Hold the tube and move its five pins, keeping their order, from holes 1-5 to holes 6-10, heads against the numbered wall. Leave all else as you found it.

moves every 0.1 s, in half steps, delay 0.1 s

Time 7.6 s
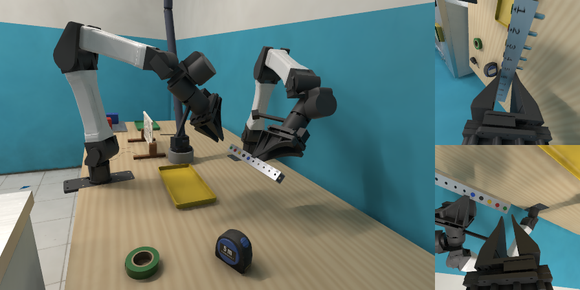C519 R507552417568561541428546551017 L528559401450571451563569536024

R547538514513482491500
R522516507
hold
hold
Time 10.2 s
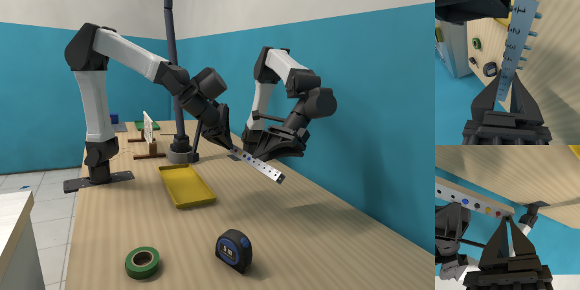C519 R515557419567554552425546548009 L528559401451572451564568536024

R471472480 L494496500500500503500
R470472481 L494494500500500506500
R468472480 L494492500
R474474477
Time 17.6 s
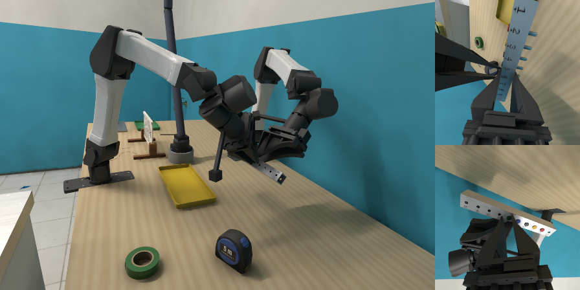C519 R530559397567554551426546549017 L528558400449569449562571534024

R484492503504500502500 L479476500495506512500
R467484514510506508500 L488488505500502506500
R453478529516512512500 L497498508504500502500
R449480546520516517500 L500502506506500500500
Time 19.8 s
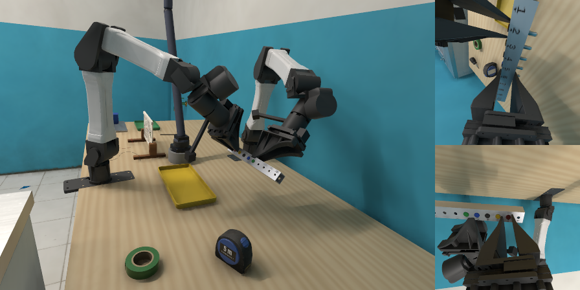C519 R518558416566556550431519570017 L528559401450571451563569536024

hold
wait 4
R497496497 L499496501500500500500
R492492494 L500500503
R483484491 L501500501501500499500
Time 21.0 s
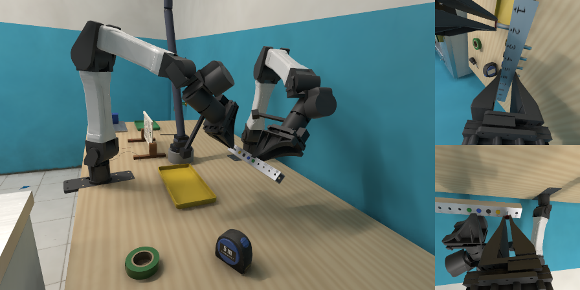C519 R515554413567556550432519570009 L528559401450572451563568537024

R468474483 L496494498
R474476477
R485478471
R507482454500500500500
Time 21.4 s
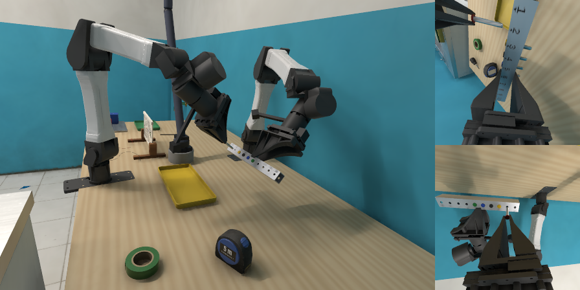C519 R509550409566556550432518571009 L528559401450571451563569536024

R527490435
R545496424
R554500422
R552506435
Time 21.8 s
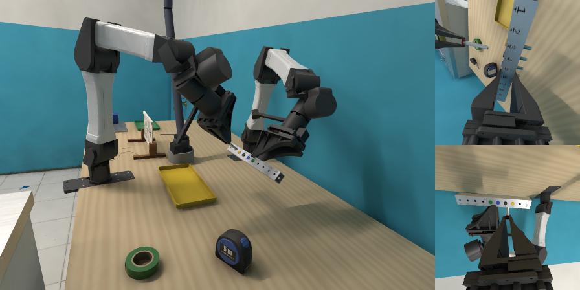C519 R513548399566556550432519571009 L528559401450571451563569536024

R547510450
R533512471
R522510486
R513508496
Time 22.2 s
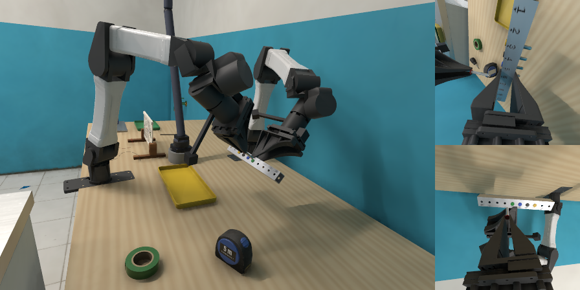C519 R522549388566556549432519571009 L528559401450571451563569536024

R510506499
R507504502
hold
hold
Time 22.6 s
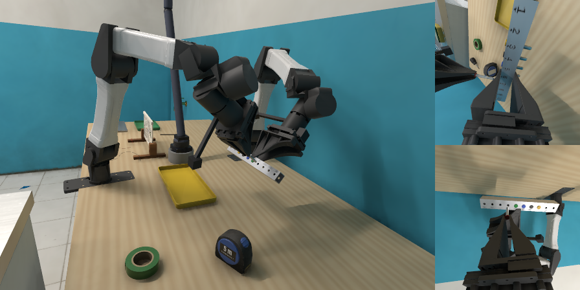C519 R523550388566556550432518571009 L528559401450571451563569536024

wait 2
R503506503
R504510507
R507510507
R507506505
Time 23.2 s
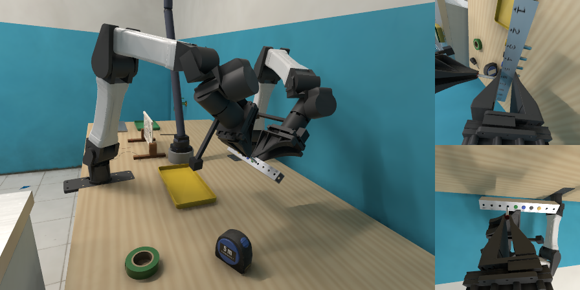C519 R524551389566556550431518570009 L528559401450571451563569536024

hold
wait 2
R501500501
hold
hold
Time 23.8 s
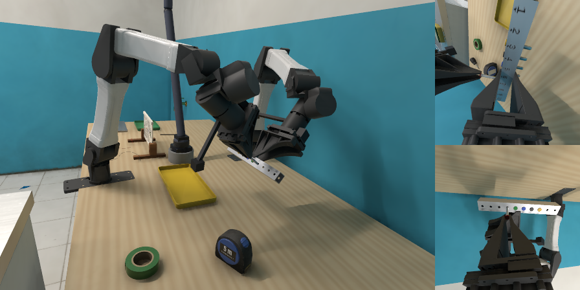C519 R525552390566556550431518570009 L528559401450571451563569536024

hold
R503500500
R506502500
R508506503
R510508505
R508508503
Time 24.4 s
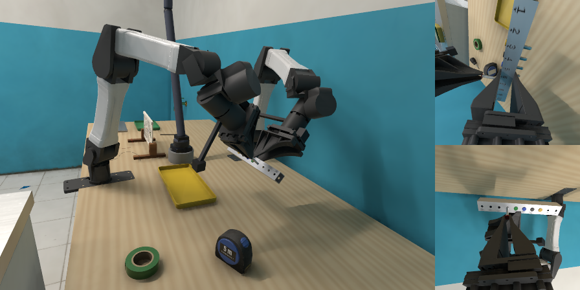C519 R525553390566556550431518571009 L528559401450571451563569536024

hold
hold
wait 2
R508506503
R515510505
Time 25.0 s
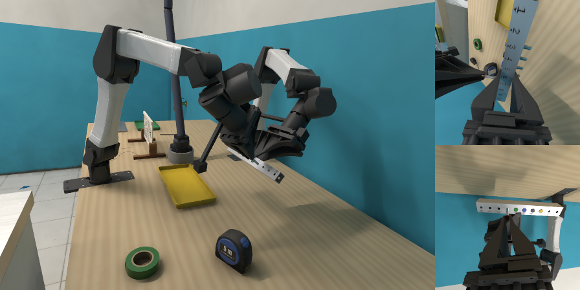C519 R526554391566556550431518570009 L528559401450571451563569536024

R521514508
R523518511 L496494498498500504500
R523518511 L493490495497502506500
R522516510 L488486492494504508500
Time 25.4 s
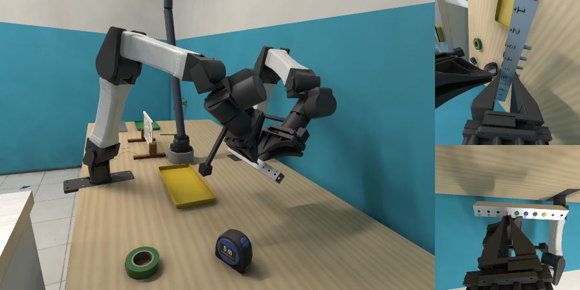C519 R529557393566556550431518571009 L528559401450571451563569536024

R518512508 L482476489488506514500
R515510508 L477466486484510518500
R511508506 L472460484482512522500
L470458484482512522500
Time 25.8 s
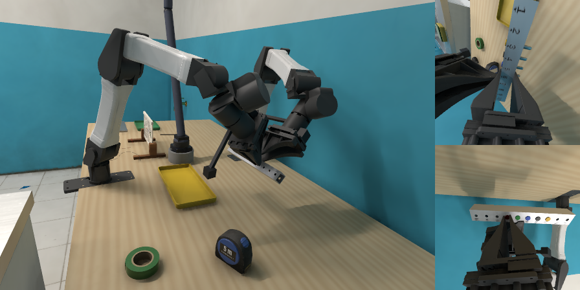C519 R532558394566557549432518571009 L528558400448569450562571534024

L468456486
hold
hold
R507506507501498499508
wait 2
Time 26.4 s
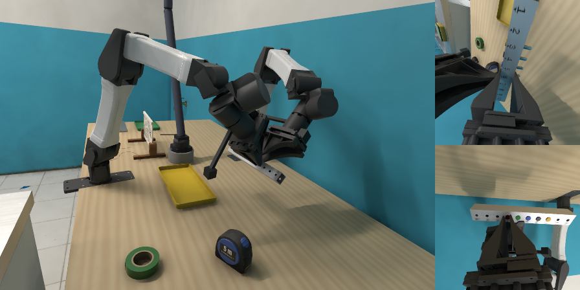C519 R532559393567556548433520571017 L527558400448569450562571534024

hold
R498502507 L474460489485510519500
R490494504 L481472493489508512500
R474486510508500503500 L486482499495504507500
R456480523512506508500 L496494504501500501500
R448478538516512512500 L501502504504498499500
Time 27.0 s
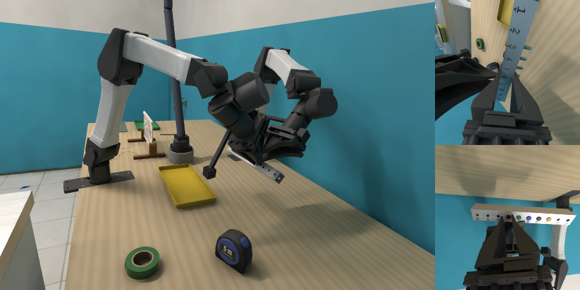C519 R531557393567556549432518571017 L527558400448569450562571534024

R448482553519516512500 L500500503
R456492561521516514500
R468504563518514514500
R482510554515512511500
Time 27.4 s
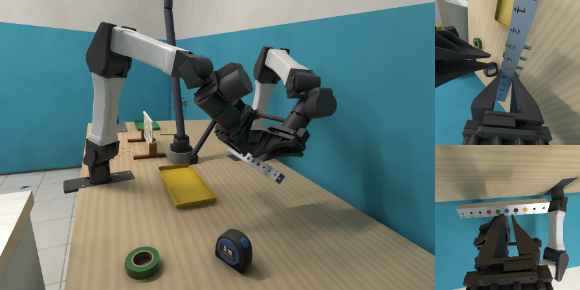C519 R521554402567556550438505578017 L528559401450571451563569536024

R497514538510508508500
R502512523
R504506510
hold
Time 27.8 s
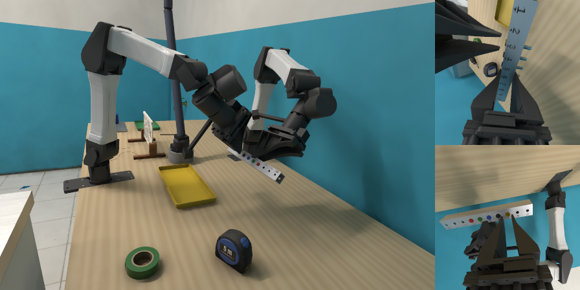C519 R520557410566556550442495581017 L528559401450571451563569536024

R500500500
hold
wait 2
R503502500500502500500
R506504503
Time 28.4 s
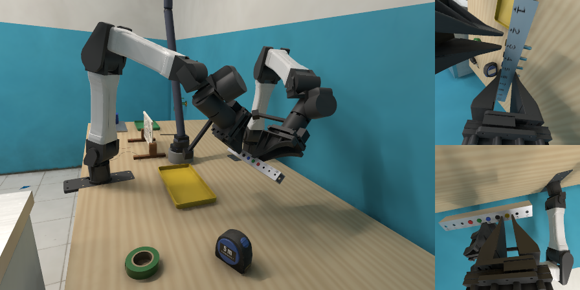C519 R520557410566556550442495581017 L528559401450571451563569536024

R508506503499502499500
R508506503
R507506502
hold
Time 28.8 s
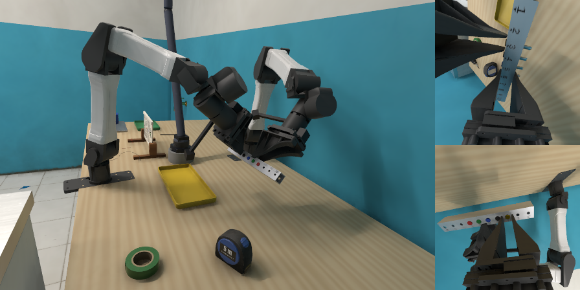C519 R521558411567556549443496582017 L528559401450571451563569536024

hold
R500502500500500500491
hold
L494494500
hold
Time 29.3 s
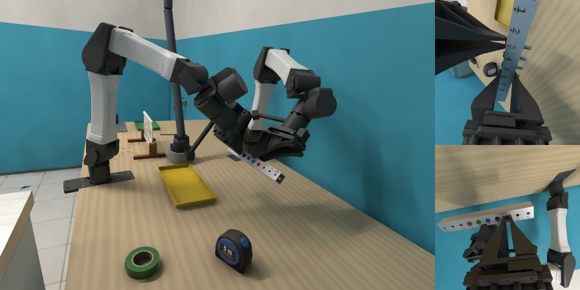C519 R521558411567556549443496582009 L528559401450572451563569536024

R501500499500500500497
hold
hold
R496496498 L497496503501500501500
R490492495 L500500503501500499500
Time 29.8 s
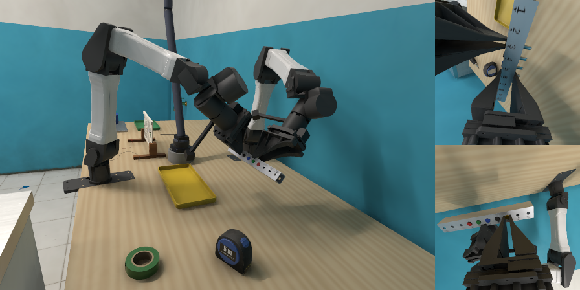C519 R521558411567556549443496582009 L528559401450572451563569536024

R483484493
R477480489
R471474486 L500498500499500501500
R470474484 L497496500
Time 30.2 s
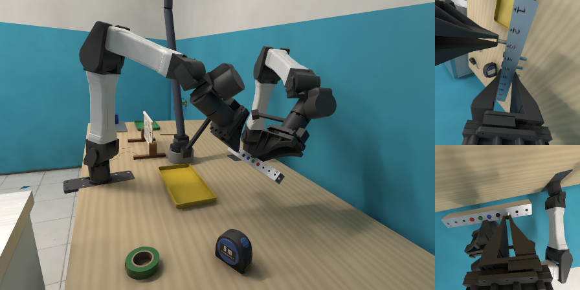C519 R518555409567556549443496582009 L528559401450572452563568537024

R468472483 L494494500
R468472483 L497494497498500504500
R474476480 L497494497
R485480471
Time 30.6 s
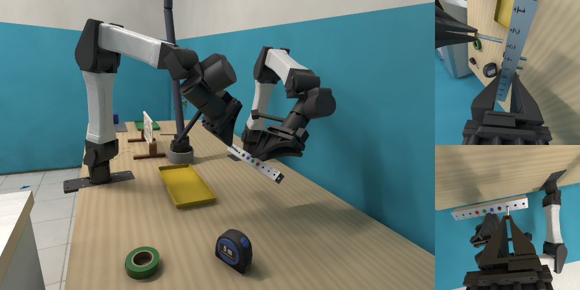C519 R512550406567556549443496582009 L528559401450572451563569537024

R505484452
R525490435
R544498426
R553504428
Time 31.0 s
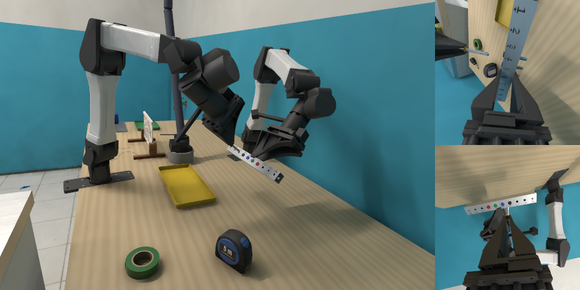C519 R514548396567556549443496582009 L528559401450571451562569537024

R553510436
R545512451
R533512471
R522510486
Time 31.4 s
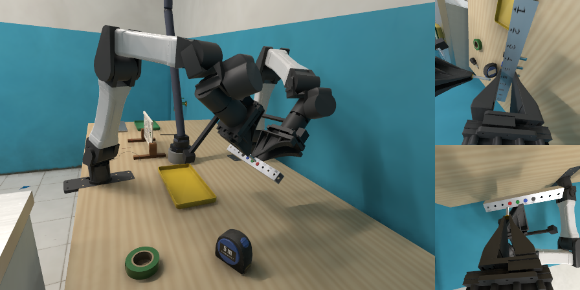C519 R524550385567556549443496582009 L528559401450571451562569537024

R513508496
R508506503
R506504503
hold
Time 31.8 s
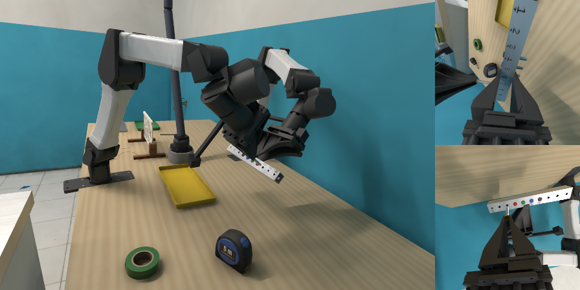C519 R526551385567556549443496582009 L528559401450571451562569537024

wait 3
R503502500
R506506500
R507506502
R507506502
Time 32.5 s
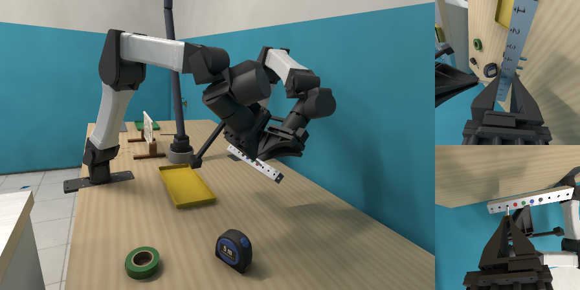C519 R527552385567556550443496582009 L528559401450571451562569537024

R506504503
hold
hold
R501502499
hold
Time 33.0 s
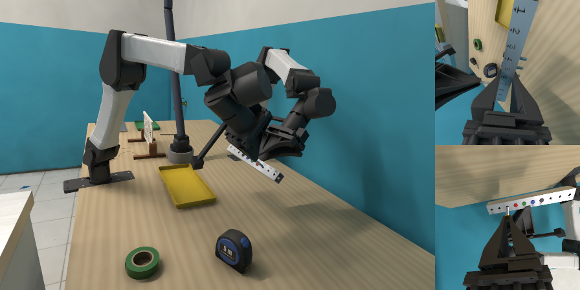C519 R527552385567556550443496582009 L528559401450571451562569537024

hold
hold
R501502499
R503504500
R507508502
R511512503
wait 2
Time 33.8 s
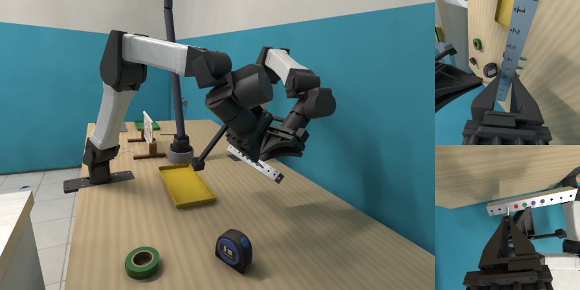C519 R528553386566556550443495582009 L528559401450572451563569537024

hold
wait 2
R508510503
R515516508
R522520510
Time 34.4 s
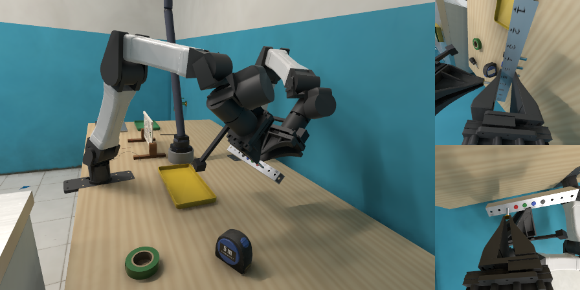C519 R529554386566556550443495582009 L528559401450572451563569537024

R523520511
R523518511 L490488495495504507500
R522516510 L488482492490506509500
R517514507 L481472488485508513500
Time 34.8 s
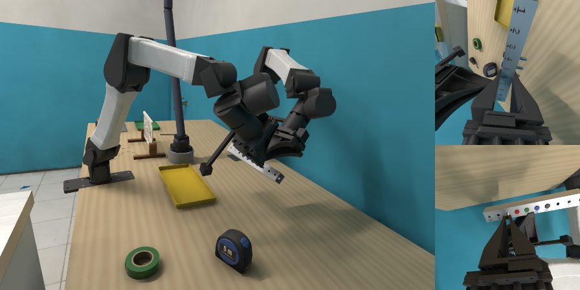C519 R533557389566556550443495582009 L528559401450572451563569537024

R514512506 L474464483481512517500
R512508505 L471456480478514520500
R510506505 L468450480476516521500
L468450483476516521500
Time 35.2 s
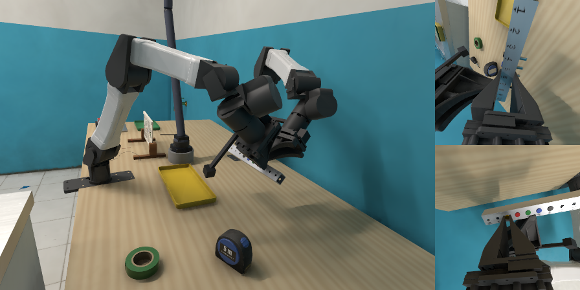C519 R534559389567556549443496582009 L528559400449570450562570535024

hold
hold
R505506506501498499508
hold
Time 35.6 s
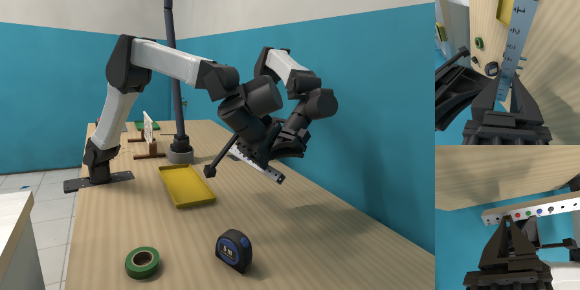C519 R535559389567556549444496582009 L528558400449569449562571534024

L467452484
hold
R502504509 L470454484478514520500
R494498508 L477464489484512515500
R483490508504500502500 L482476495491508511500
R465484518508504506500 L490486501497504506500
